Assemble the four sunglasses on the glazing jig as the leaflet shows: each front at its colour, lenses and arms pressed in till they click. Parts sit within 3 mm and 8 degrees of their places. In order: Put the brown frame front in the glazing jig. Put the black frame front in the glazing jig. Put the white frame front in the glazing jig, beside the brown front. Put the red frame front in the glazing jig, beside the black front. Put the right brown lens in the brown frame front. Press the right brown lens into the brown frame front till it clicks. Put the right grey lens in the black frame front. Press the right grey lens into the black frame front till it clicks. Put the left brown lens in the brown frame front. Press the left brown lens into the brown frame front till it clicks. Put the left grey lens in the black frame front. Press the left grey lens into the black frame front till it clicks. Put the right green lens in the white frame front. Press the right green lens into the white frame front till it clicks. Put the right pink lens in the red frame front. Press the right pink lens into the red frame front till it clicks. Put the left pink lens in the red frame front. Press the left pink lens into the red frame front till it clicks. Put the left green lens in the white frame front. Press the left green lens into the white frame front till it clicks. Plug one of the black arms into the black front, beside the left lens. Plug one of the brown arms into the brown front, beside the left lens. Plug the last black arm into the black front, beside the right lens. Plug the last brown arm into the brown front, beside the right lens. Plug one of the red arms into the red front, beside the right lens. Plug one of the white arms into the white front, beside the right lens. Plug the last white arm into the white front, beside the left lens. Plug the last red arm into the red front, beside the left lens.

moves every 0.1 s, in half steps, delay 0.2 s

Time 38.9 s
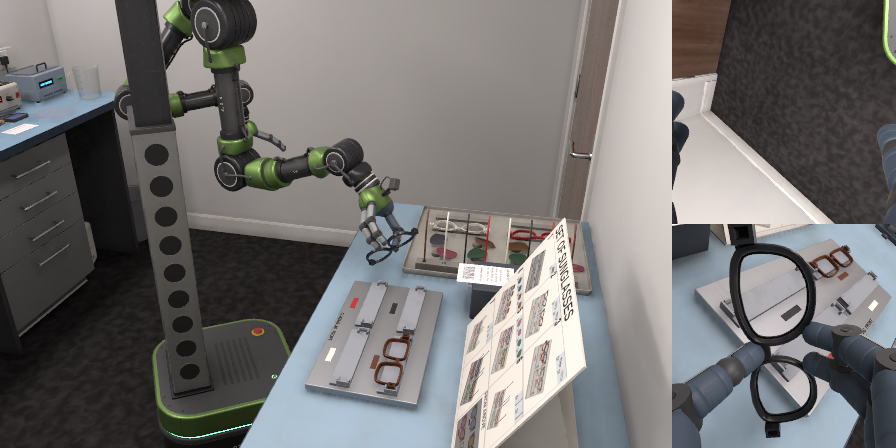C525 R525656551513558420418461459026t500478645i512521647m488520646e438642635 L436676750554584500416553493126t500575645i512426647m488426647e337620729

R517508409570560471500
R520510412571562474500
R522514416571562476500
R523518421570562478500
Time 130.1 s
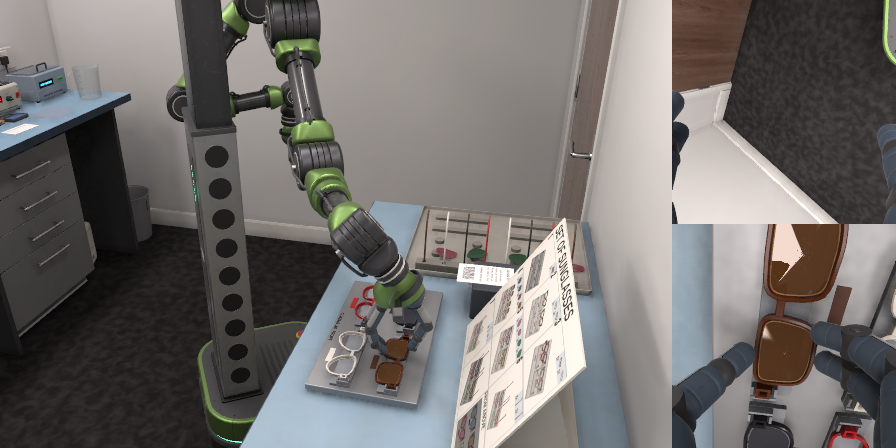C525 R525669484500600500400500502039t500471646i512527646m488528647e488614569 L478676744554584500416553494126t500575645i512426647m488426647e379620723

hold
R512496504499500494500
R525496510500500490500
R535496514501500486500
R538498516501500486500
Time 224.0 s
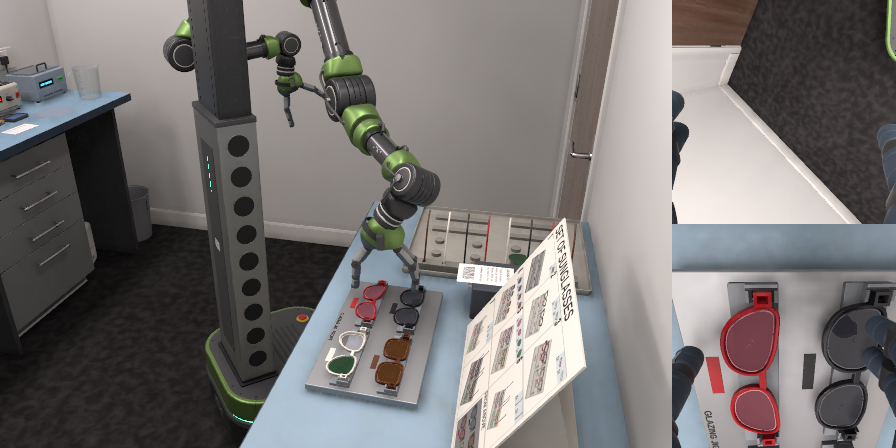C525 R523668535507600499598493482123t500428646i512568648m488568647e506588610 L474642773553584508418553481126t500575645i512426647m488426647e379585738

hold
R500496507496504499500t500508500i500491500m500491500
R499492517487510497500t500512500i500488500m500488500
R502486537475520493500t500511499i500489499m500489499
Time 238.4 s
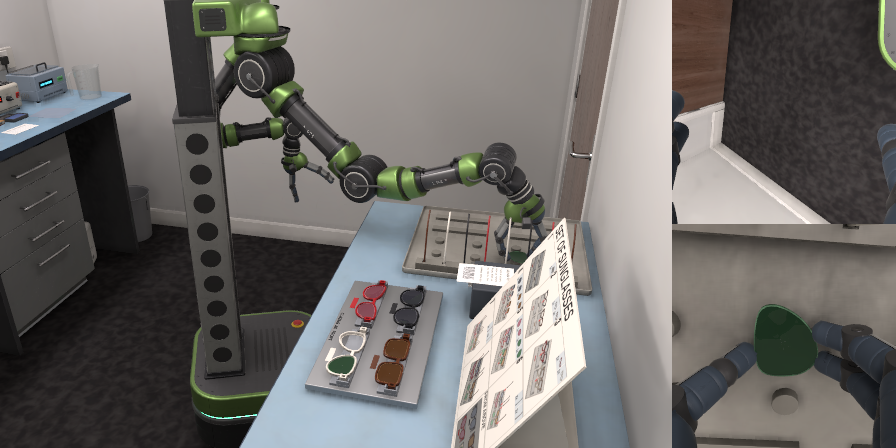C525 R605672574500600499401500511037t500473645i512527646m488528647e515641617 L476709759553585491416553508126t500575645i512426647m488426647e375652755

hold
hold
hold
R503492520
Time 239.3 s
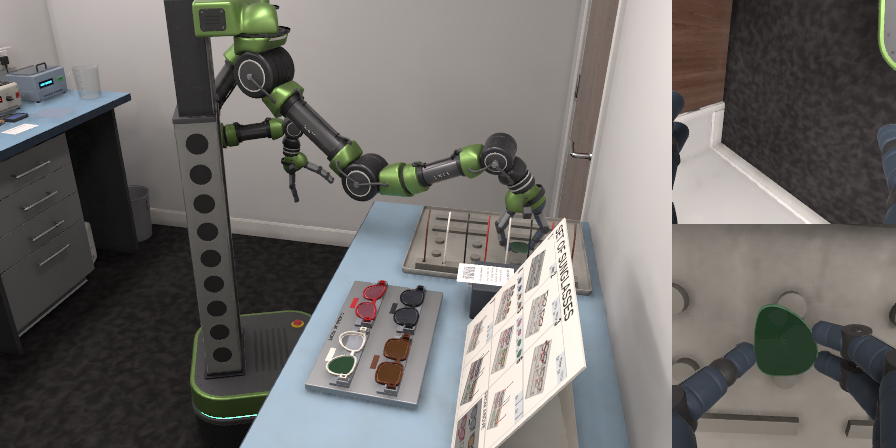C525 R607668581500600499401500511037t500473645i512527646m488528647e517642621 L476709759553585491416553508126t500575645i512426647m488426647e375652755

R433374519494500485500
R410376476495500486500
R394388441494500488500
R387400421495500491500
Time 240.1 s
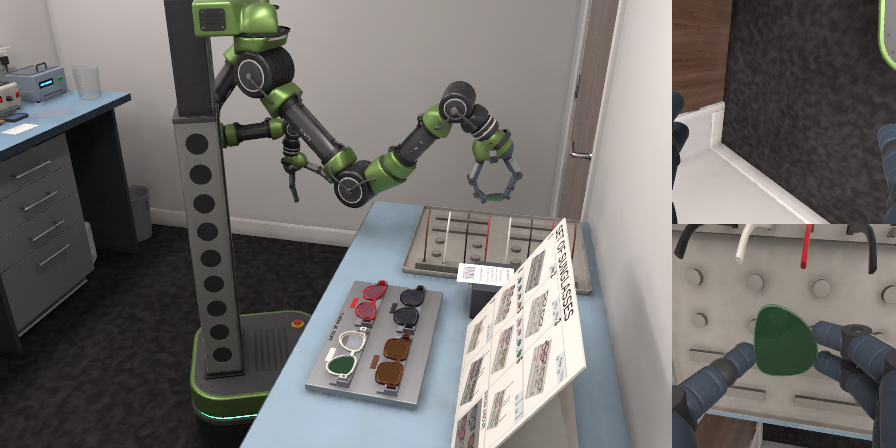C525 R585635578513599493402514511037t500473645i512527646m488527647e509645614 L476709759553585491416553508126t500575645i512426647m488426647e375652755

R378456383
R377466380495500504500
R379476379496500505500
R380486377498500506500
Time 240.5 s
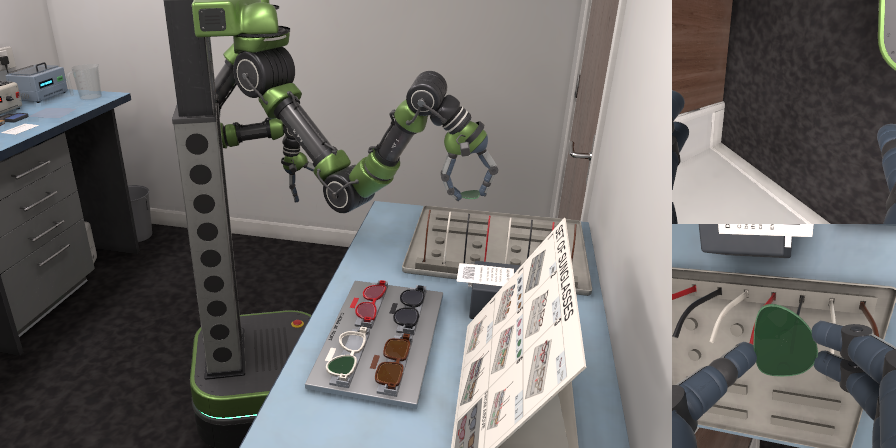C525 R566627559514598489402515510037t500473645i512527646m488527647e502643602 L476709759553585491416553508126t500575645i512426647m488426647e375652755

R380498377498500506500
R383506377500500507500
R384518378501500508500
R386530377503500510500
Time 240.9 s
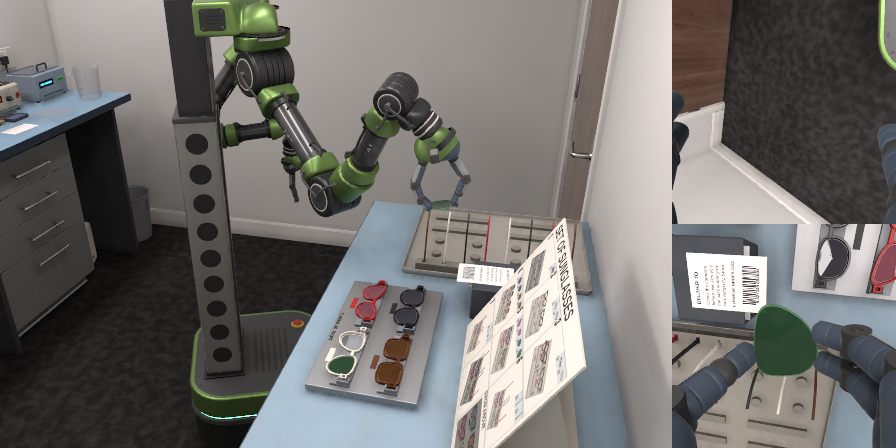C525 R547625539511599488401512510037t500473645i512527646m488527647e492640590 L476709759553585491416553508126t500575645i512426647m488426647e375652755

R389542379504500508500
R390554380507500508500
R397568385507500508500
R401580389508500506500
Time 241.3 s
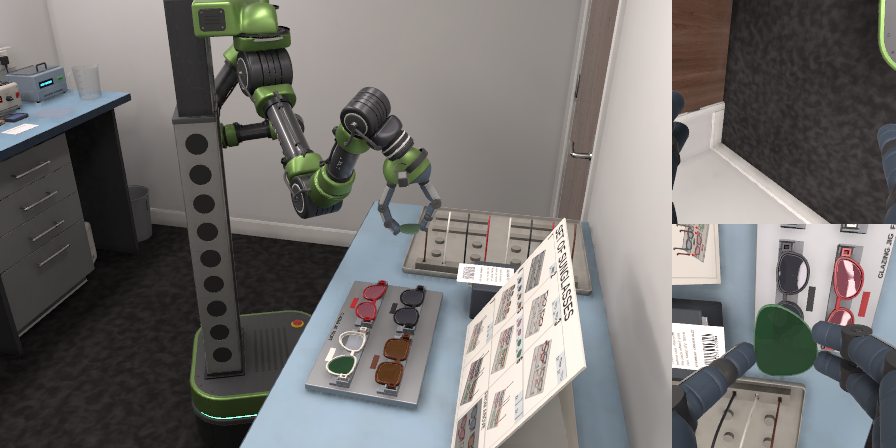C525 R529631519506599490401507510037t500473645i512527646m488527647e482636582 L476709759553584491416553508126t500575645i512426647m488426647e375652755

R410598398508500506500
R418610409511500506500
R435620427509500505500
R452622448508500503500
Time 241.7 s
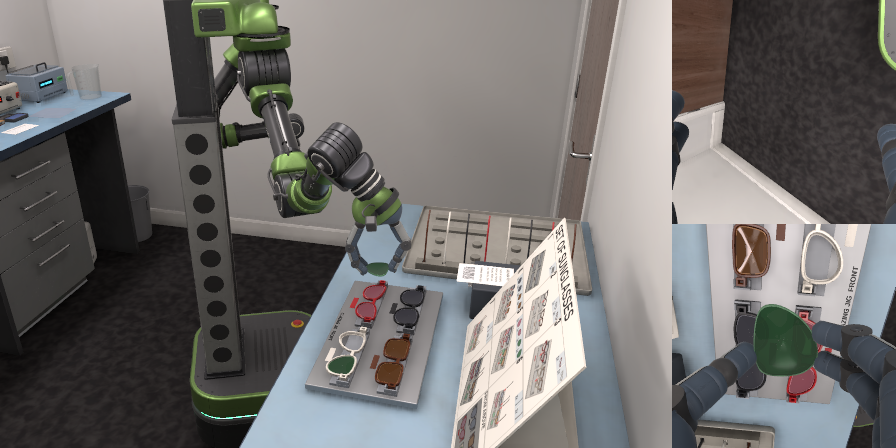C525 R513644501503600496401503510037t500473645i512527646m488527647e473633576 L475709759553584491416553508126t500575645i512426647m488426647e375652755

R472604471
R487578487500500503500
R495546496
hold
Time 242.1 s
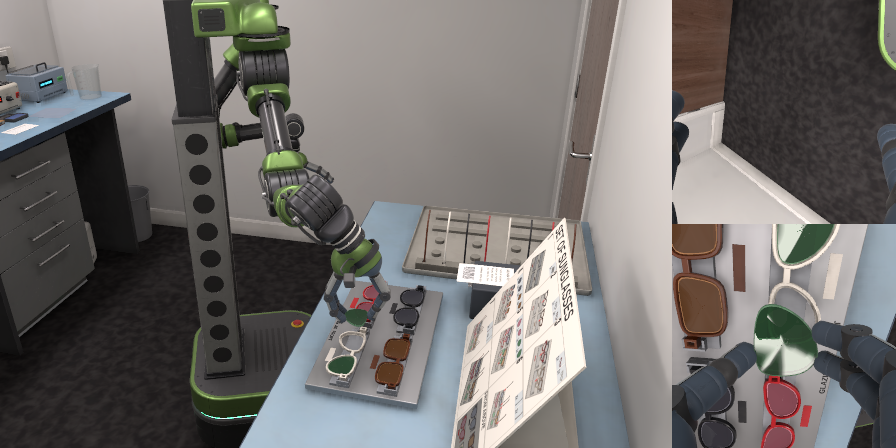C525 R506663493501600501401501510037t500473645i512527646m488527647e469633575 L475709759553584491416553508126t500575645i512426647m488426647e375652755

R500508503500500500500
hold
hold
hold
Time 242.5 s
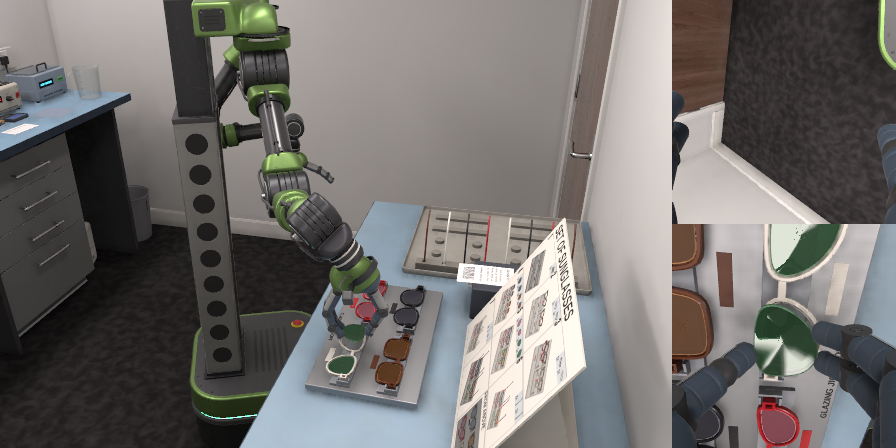C525 R505667492500600500401500510037t500473645i512527646m488527647e469633575 L475709759553584491416553508126t500575645i512426647m488426647e375652755

hold
hold
R500496503
hold
hold
R502498501
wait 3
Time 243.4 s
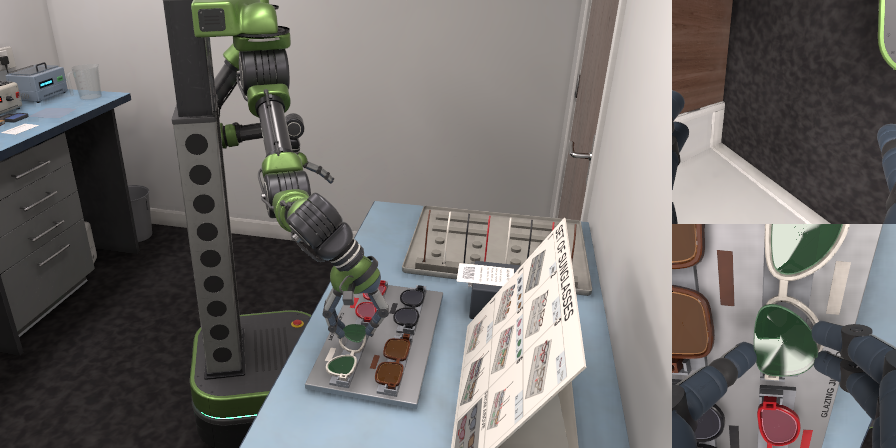C525 R506667493500600500401500510037t500473645i512527646m488527647e470633575 L475709759553584491416553508126t500575645i512426647m488426647e375652755

R494506508
R490512513
R490518513498500499500
R494518508
hold
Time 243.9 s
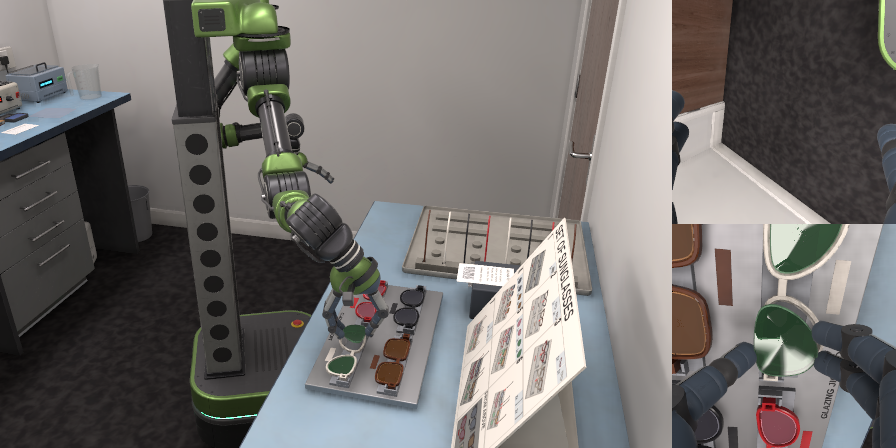C525 R505668493500600500401500510037t500473645i512527646m488527647e469635577 L475709759553584491416553508126t500575645i512426647m488426647e375652755

hold
hold
hold
Rt500502500i500498500m500497500
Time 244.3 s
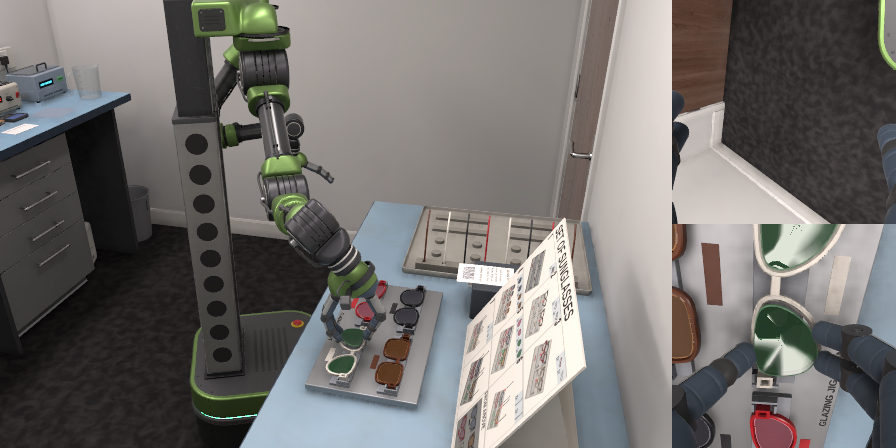C525 R505670494501600500401501510037t500473645i512527646m488527647e469636577 L475709759553584491416553508126t500575645i512426647m488426647e375652755

Rt500501500i500500501m500500501
Rt500499500i500502500m500502500
Rt500497500i500503500m500503500
hold
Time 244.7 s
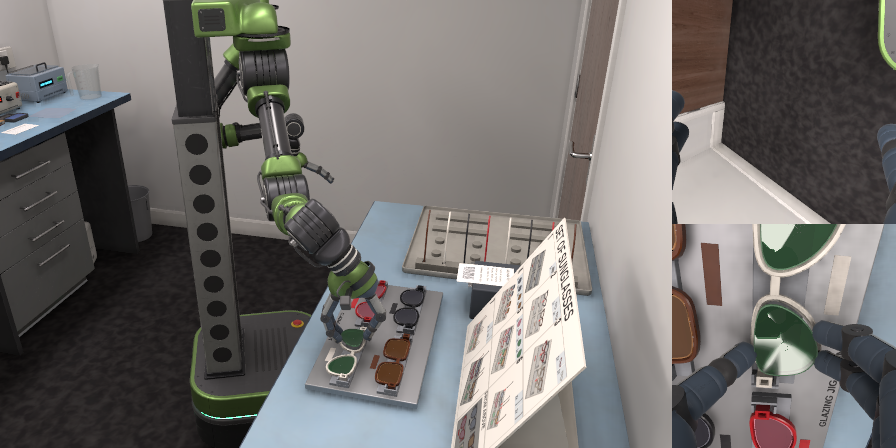C525 R505670494501600500401501510039t500472646i512528647m488529648e469636577 L475709759553584491416553508126t500575645i512426647m488426647e375652755

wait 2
Rt500499500
R500496503
R500492503m500500499
R500490503
R499490502
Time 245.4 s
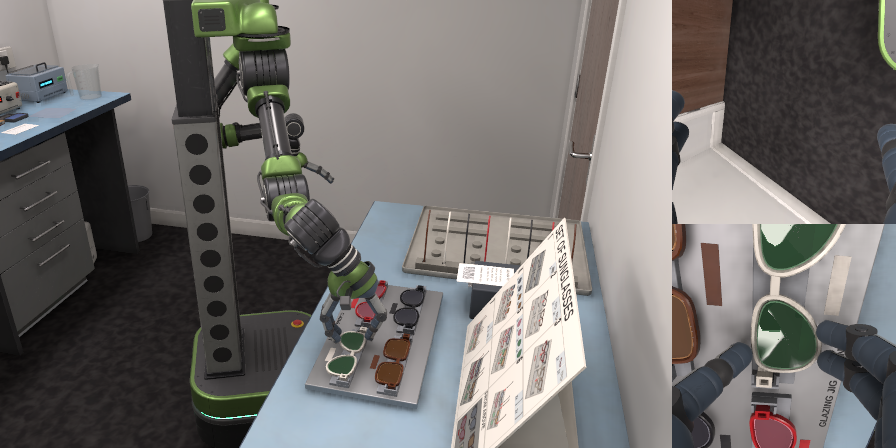C525 R505670494501600500401501510044t500469646i512530647m488531647e469636577 L475709759553584491416553508126t500575645i512426647m488426647e375652755

R499494502
hold
hold
R511498499501500496500
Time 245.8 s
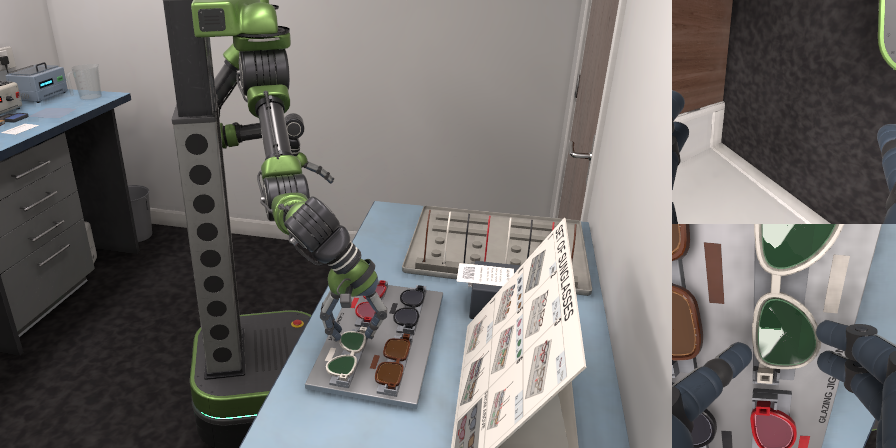C525 R505669494501600500401501510044t500469646i512530647m488530646e469636577 L475709759553584491416553508126t500575645i512426647m488426647e375652755

R522496494500500490500
R533496490500500487500
R533498490498500486500
R526502492
R514504495
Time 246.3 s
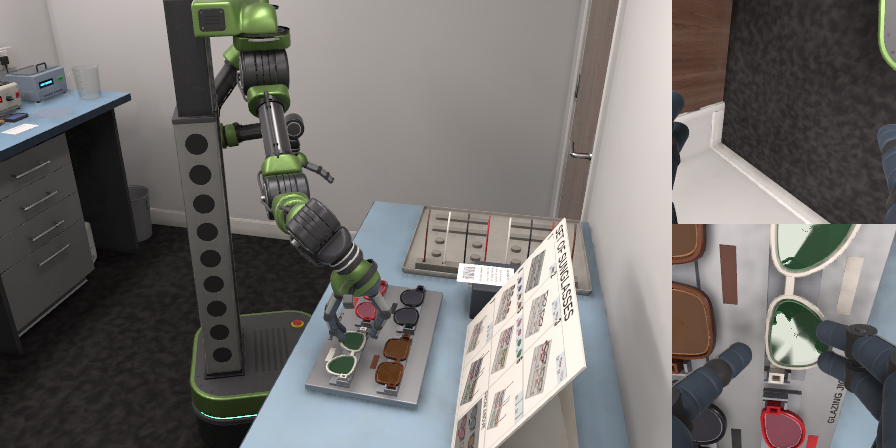C525 R508669493505600500401505510044t500469646i512530647m488530646e469634576 L475709759553584491416553508126t500575645i512426647m488426647e375652755

R506504499500500497500
hold
R500502503
R503502502
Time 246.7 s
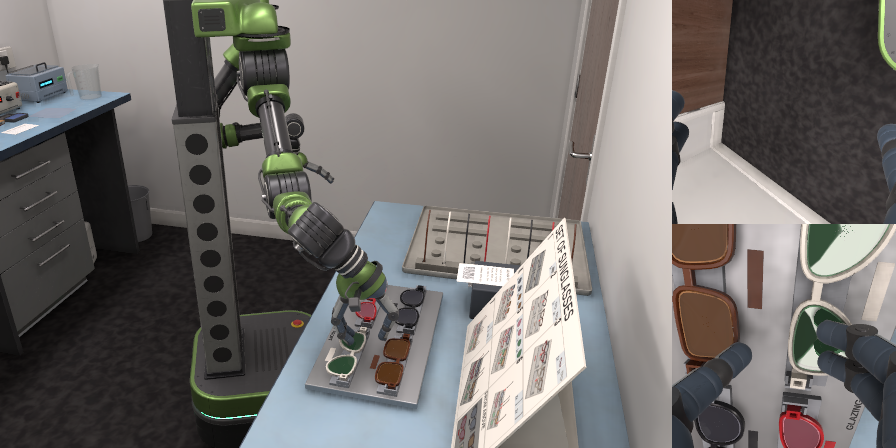C525 R511670492509600499401509510045t500469646i512530647m488530646e470634576 L475709759553584491416553508126t500575645i512426647m488426647e375652755

hold
R505502504i500499500
R505506504
R503510502
R503514502
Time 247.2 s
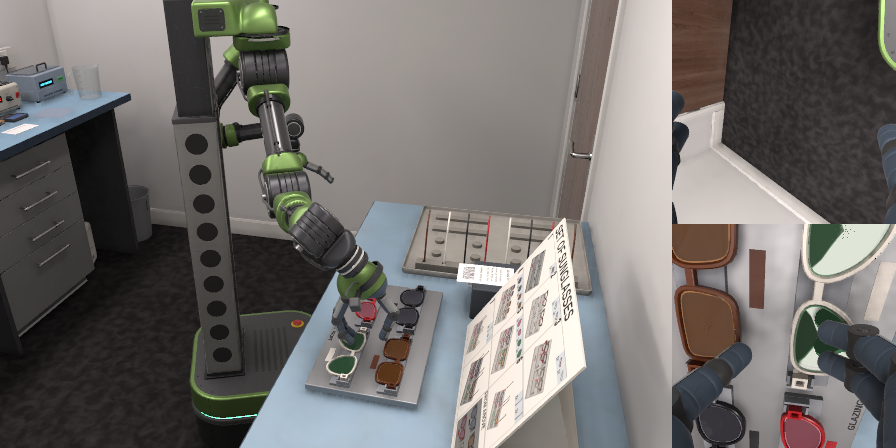C525 R511670492509600499401509510045t500469646i512531647m488530646e470634576 L475709759553584491416553508126t500575645i512426647m488426647e375652755

R502520504
R503524502i500498500
R503530502m500500501
Ri500498501
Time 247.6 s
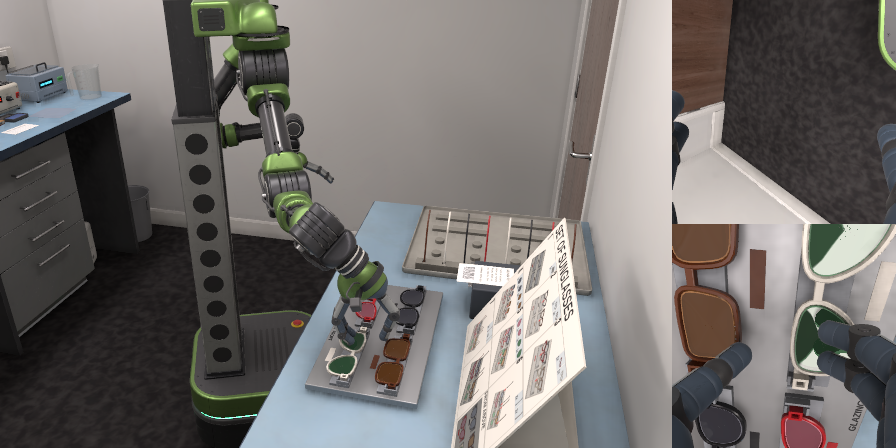C525 R511670492508600499401508510045t500469646i512531646m488530646e470634576 L475709759553584491416553508126t500575645i512426647m488426647e375652755

R503526502
R503512502
R503500502i500498502m500501502
R504496501
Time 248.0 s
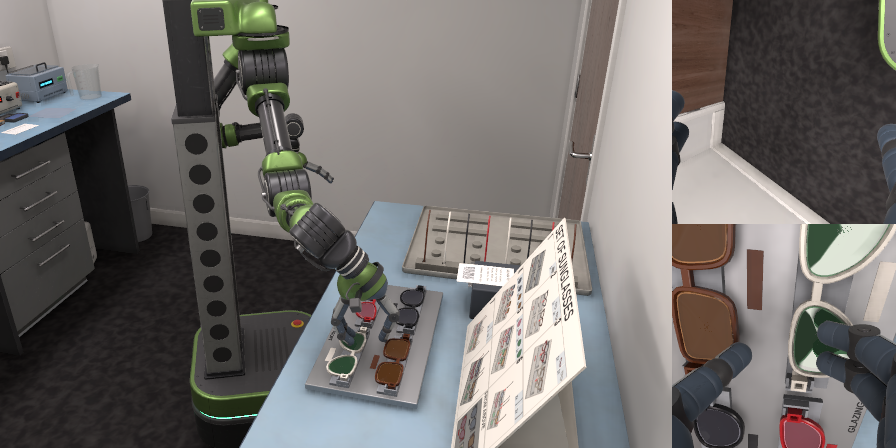C525 R511670492507600499401508510044t500469646i512530646m488529646e470634576 L475709760553584491416554508126t500575645i512426647m488426647e375652756

R503498502
hold
Ri500496500
hold
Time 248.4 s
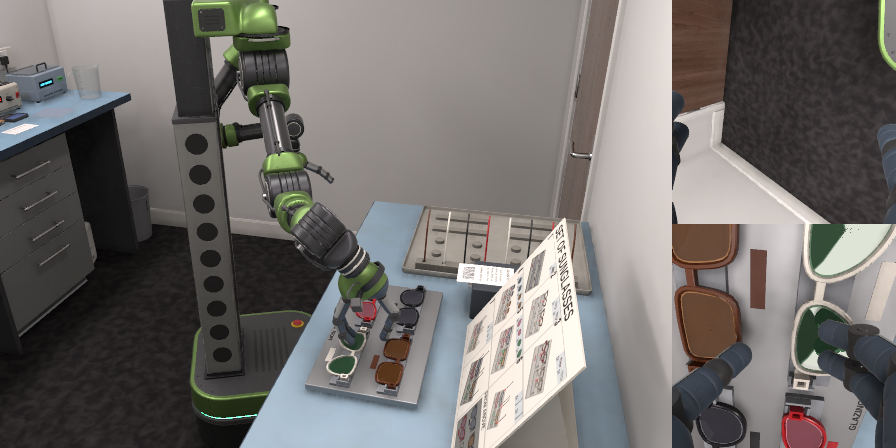C525 R511670492508600500401508510045t500469646i512532647m488531647e470634576 L475709759553584491416553508126t500575645i512426647m488426647e375652755

hold
R500486503t500509500i500490499m500490499
R506470505t500512500i500486499m500486499
R530460513498496493500t500513500m500486499
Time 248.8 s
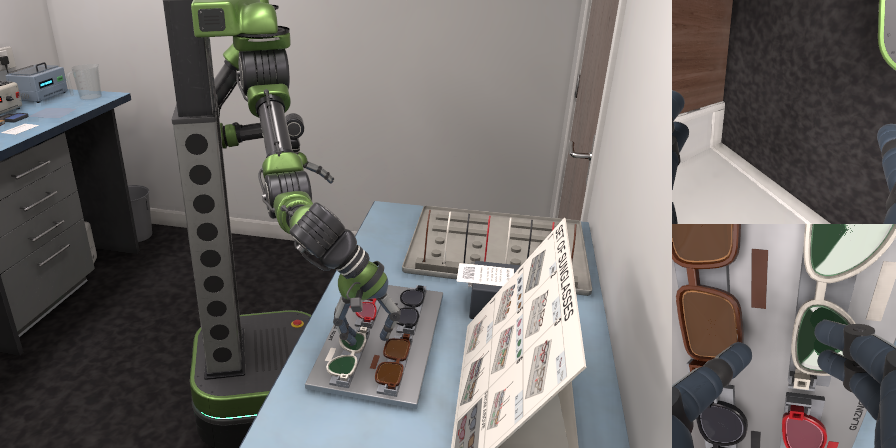C525 R511670492509600500401509510041t500470646i512527647m488529647e470634576 L475709759553584491416553508126t500575645i512426647m488426647e375652755

R559456525493490487500t500506500i500494500m500494500
R594454542487484480500t500501500i500499500m500499500
R620450554482482474500t500508497i500494498m500495498
R635444564480480470500t500502500i500498500m500498500
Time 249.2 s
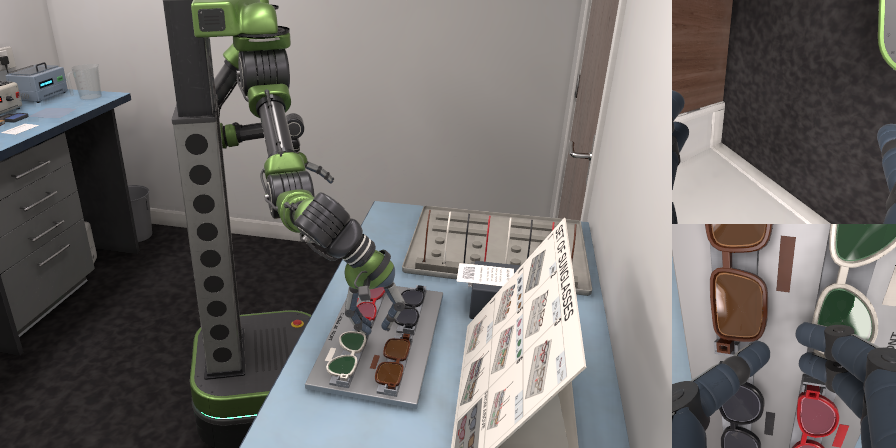C525 R519663495514599497401514506018t500482646i512517647m488517647e472635577 L475709759553584491416553508126t500575645i512426647m488426647e375652755

R642444569480480467500t500507498i500495499m500495499
R644440573477480465500t500510496i500492497m500491497
R642440574477482465500t500498501i500502501m500500501
R640438577474484465500i500504501
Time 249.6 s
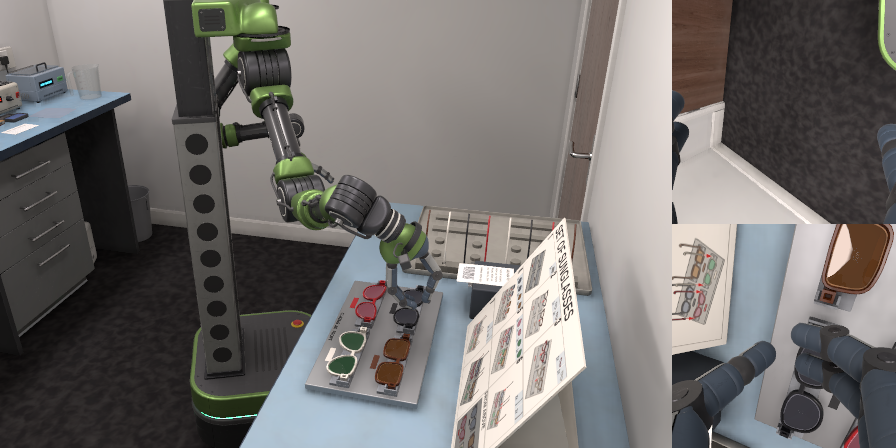C525 R542654504531594488405531492005t500489643i512511645m488512645e479640584 L475709759553585491416553508126t500575645i512426647m488426647e375652755

R640436577472486464500m500505502
R640438577470488464500
R642436574470490464500
R643436570467494464500
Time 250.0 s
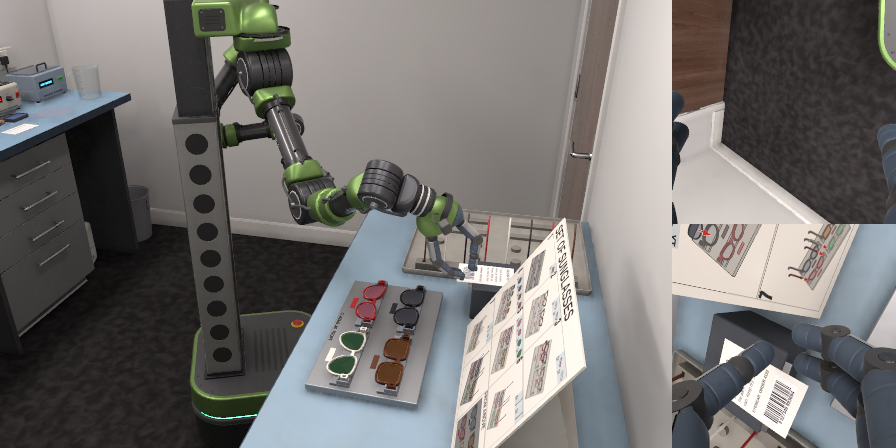C525 R565644516550584478414546479013t500484646i512515646m488514647e485645592 L476709759553585491416553508126t500575645i512426647m488426647e375652755

R644434568465498463500
R644436565462504464500
R646438567461506462500
R646440569458510463500
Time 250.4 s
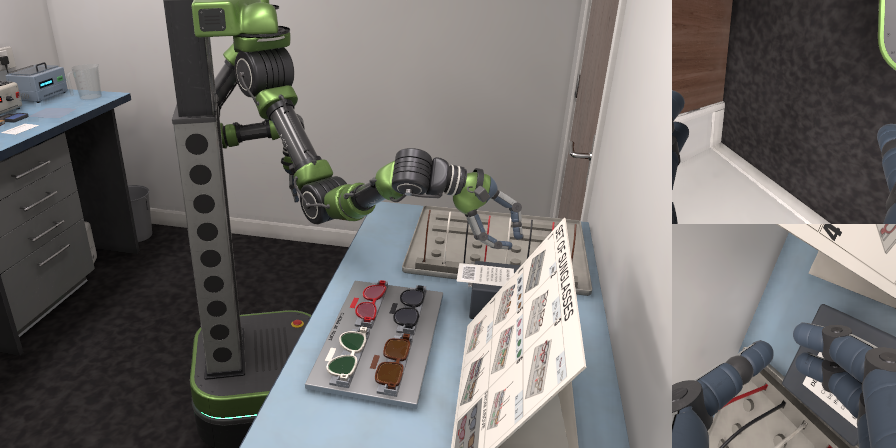C525 R589634526565567465424557468014t500484646i512515646m488515647e493648600 L476709759553585491416553508126t500575645i512426647m488426647e375652755

R645444574455516463500
R644454585454522462500
R633468592454528462500
R599486581462526471500
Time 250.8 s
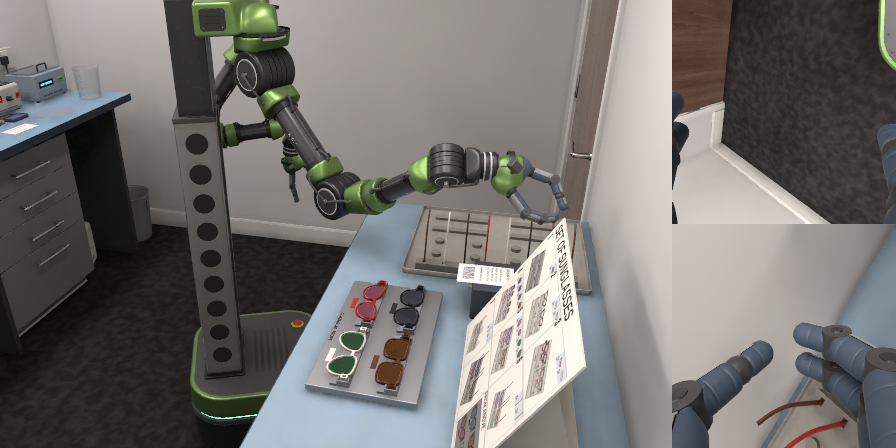C525 R613625537573543447433562459014t500484646i512515646m488515647e502649610 L476709759553585491416553508126t500575645i512426647m488426647e375652755

R561500562472522481500
R531506544481518488500
R519508537486516492500
R516508535488516493500
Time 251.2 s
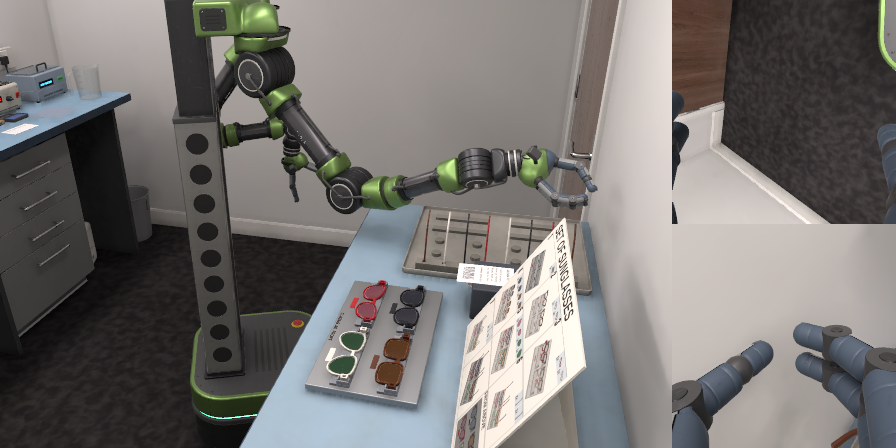C525 R627623547569523432436563456014t500484646i512515646m488515647e507650619 L476709759553585491416553508126t500575645i512426647m488426647e375652756

R516510535489514494500
R517510533489514494500
R519506535488514493500
R518508536488516493500
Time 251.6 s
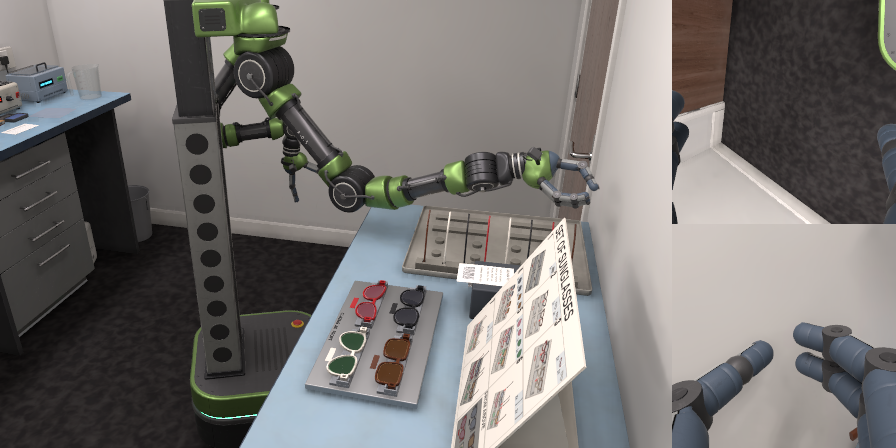C525 R630625552564516425435563457014t500484646i512515646m488515647e508651624 L476709759553585491416553508126t500575645i512426647m488426647e375652756

R514534554484532501500
R508570582481554511500
R489600593481572528500
R466616587486580545500
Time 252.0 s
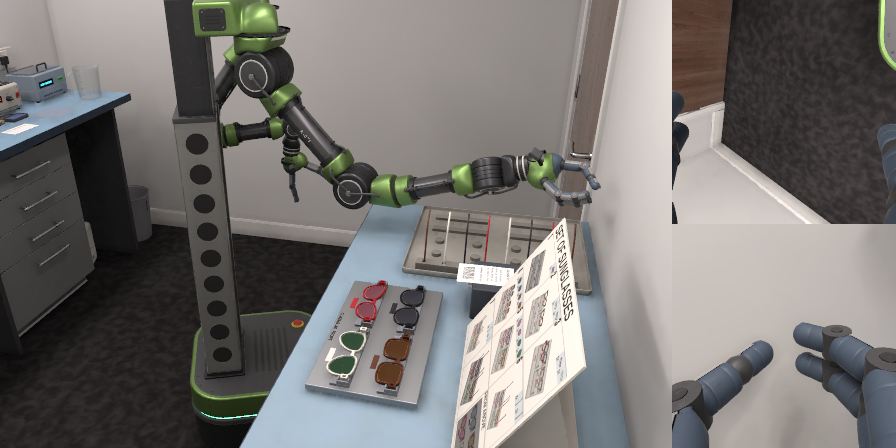C525 R632629560552508415430560463014t500484646i512515646m488515647e511650630 L476709759553585491416553508126t500575645i512426647m488426647e375652756

R439620559490580558500
R417620529496578568500
R405610505499570570500
R400596489502562570500
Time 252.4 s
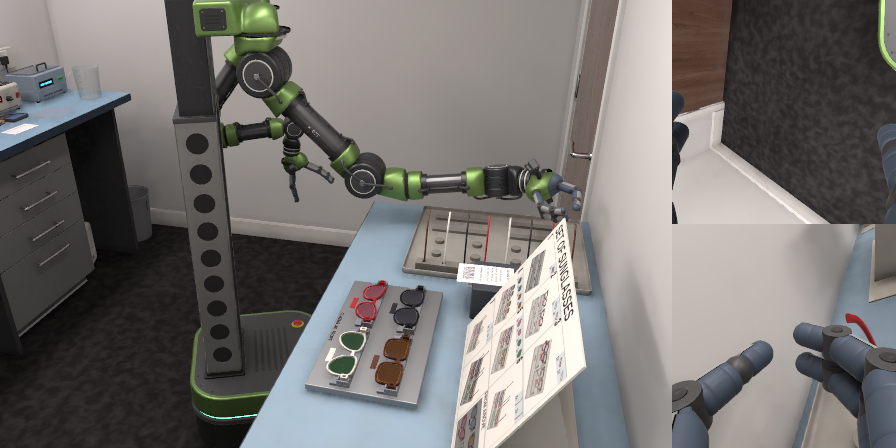C525 R625648570509510401407536495014t500484646i512515646m488515647e518647640 L476709759553585491416553508126t500575645i512426647m488426647e375652756

R416570478503548555500
R438544470505532536500
R464520472
R482508481502508507500
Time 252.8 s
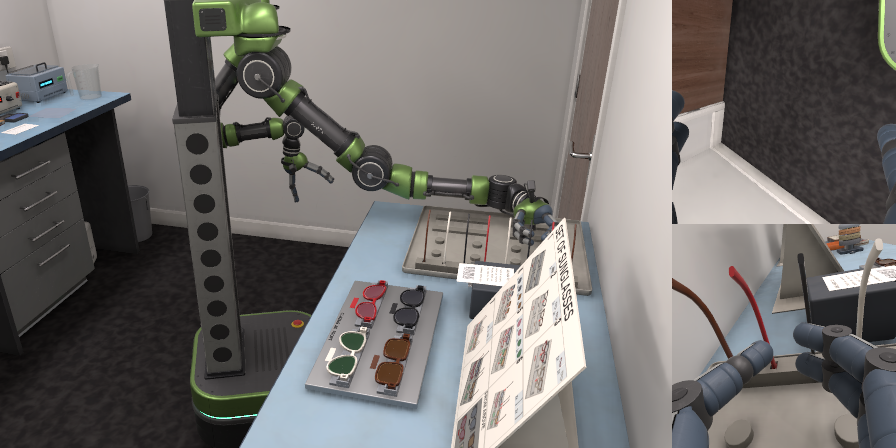C525 R610662567478508403403504523014t500484646i512515646m488515647e522643640 L476709759553585491416553508126t500575645i512426647m488426647e375652755

hold
hold
hold
hold
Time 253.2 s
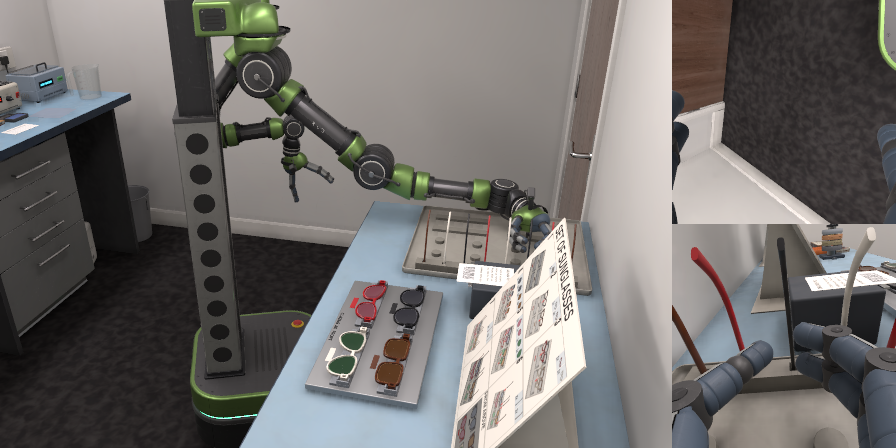C525 R608663565474508404404501526014t500484646i512515646m488515647e522642639 L476709759553585491416553508126t500575645i512426647m488426647e375652755

hold
hold
R497496500
R496496499
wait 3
R492500491500498503500
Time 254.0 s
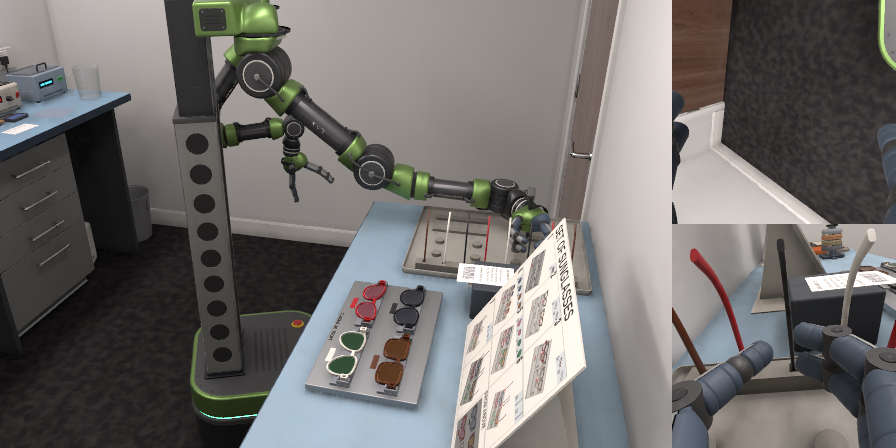C525 R608663565474508404404501526014t500484646i512515646m488515647e522642639 L476709759553585491416553508126t500575645i512426647m488426647e375652755

R485500481500496503500
R478500470500494503500
R477498465500494503500
R483498467
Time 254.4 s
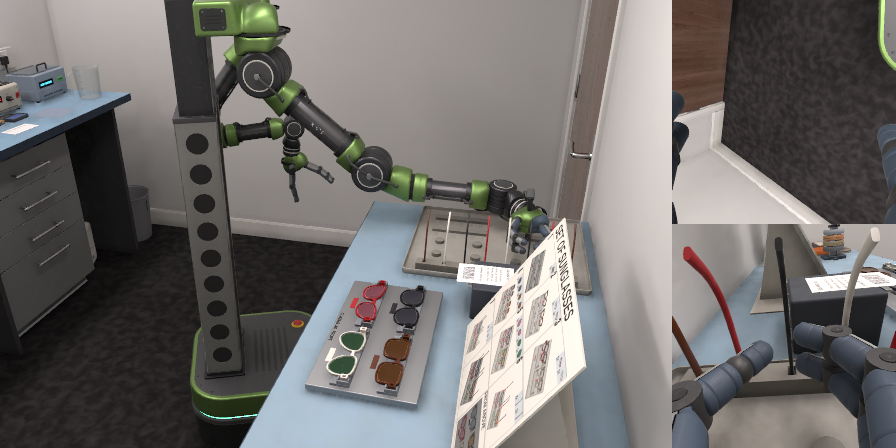C525 R607663562475508403403500525014t500484646i512515646m488515647e520645638 L476709759553585491416553508126t500575645i512426647m488426647e375652755

R489496471
R492498481
R495498491
hold
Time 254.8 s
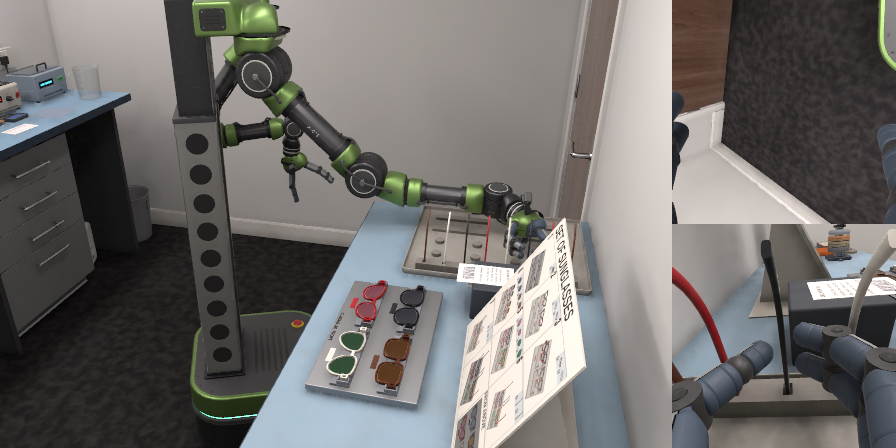C525 R605663557477508403403499523014t500484646i512515646m488515647e517647636 L476709759553585491416553508126t500575645i512426647m488426647e375652755

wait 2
Rt500505500i500496500m500495500
hold
Rt500506500i500496500m500495500
Rt500506500i500495500m500495500
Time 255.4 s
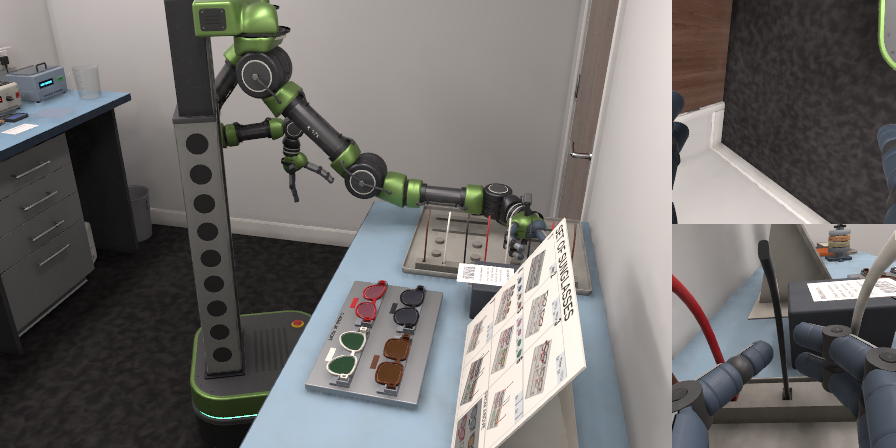C525 R604663557477508403403499523010t500486646i512513646m488513647e517647636 L476709759553585491416553508126t500575645i512426647m488426647e375652756

Rt500506500m500495500
Rt500503500i500495500m500494500
Rt500503498i500498499m500497499
Rt500507496i500496498m500495497
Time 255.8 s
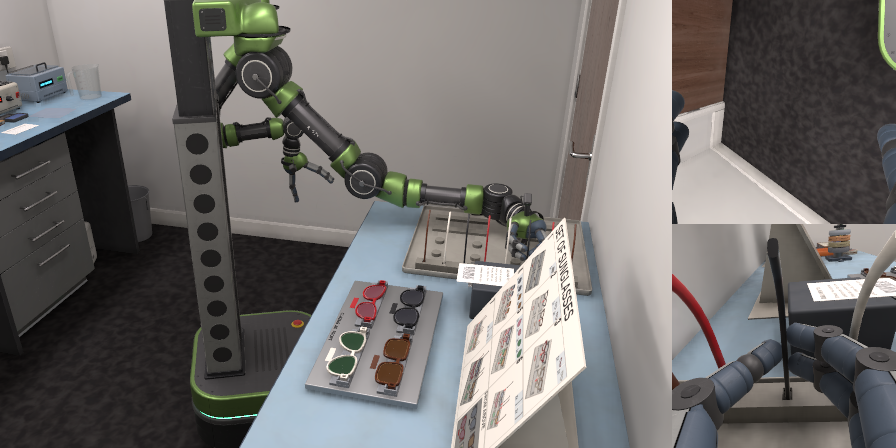C525 R604663557477508403403499523001t500491646i512510647m488509647e517647636 L476709759553585491416553508126t500575645i512426647m488426647e375652756

Rt500511495i500494497m500493496
Rt500510495i500493497
R499492502m500492497
R498484503t500510496
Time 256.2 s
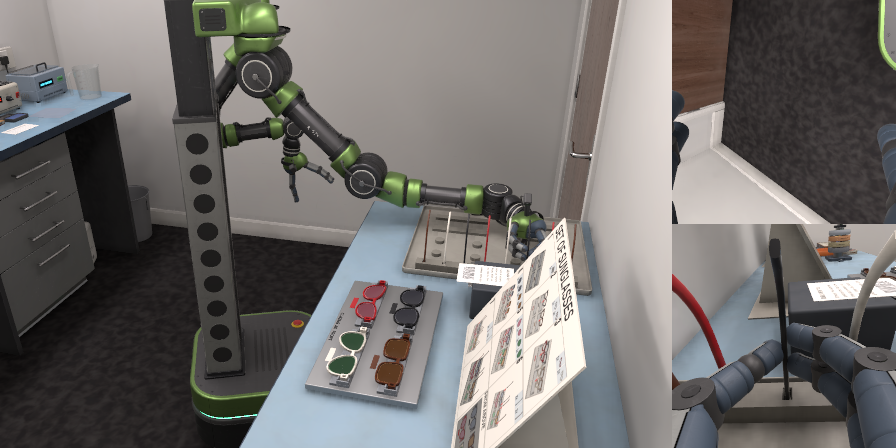C525 R604663557477508403403499523000t500492645i512509647m488508647e517647636 L476709759553585491416553508126t500575645i512426647m488426647e375652756

R498474503
R498464506
R498460506
R498456506
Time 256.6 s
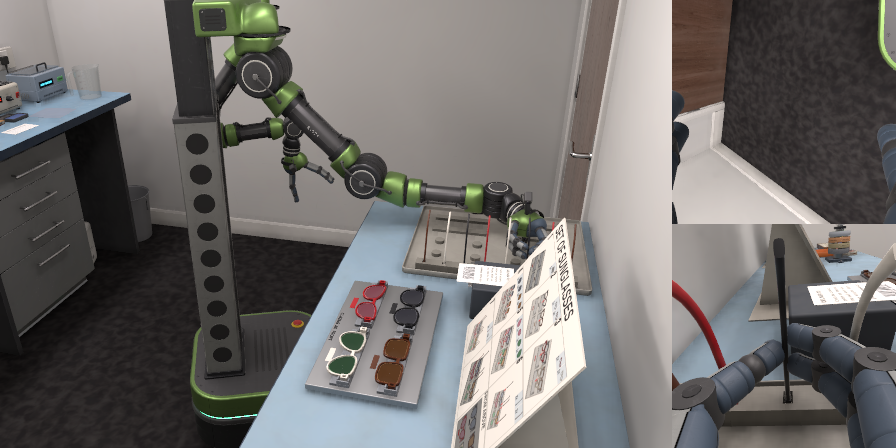C525 R604661557477508403403499523000t500492645i512509647m488508647e516648636 L476709759553585491416553508126t500575645i512426647m488426647e375652756

R499464504
R498474503
R499486502
hold
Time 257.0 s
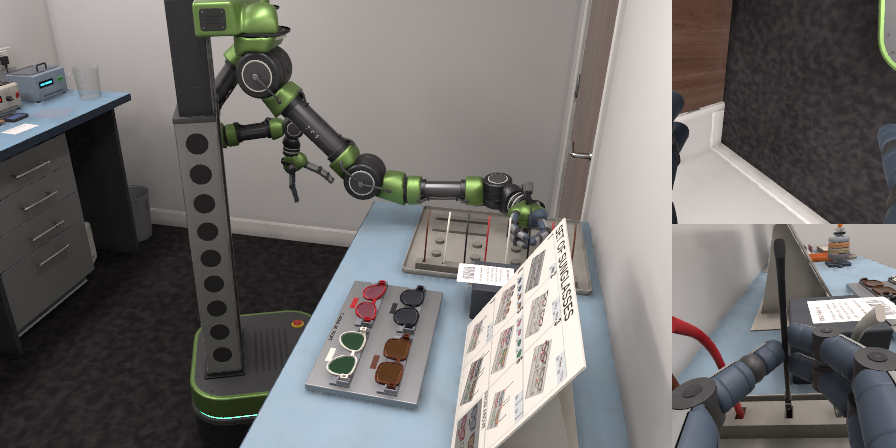C525 R604655558477508403403498523000t500492645i512509647m488508647e516648636 L476709759553585491416553508126t500575645i512426647m488426647e375652756

hold
hold
R503494520
R508488539498498499500
